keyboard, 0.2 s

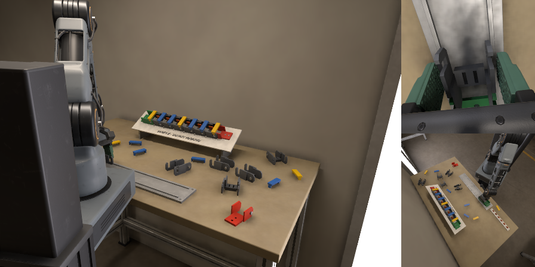R -357 453 993, 18 98 -11, -50 0 -87, 65. Base. Camera 489, 1 33 95, 100 -3 0

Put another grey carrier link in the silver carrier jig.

> r5
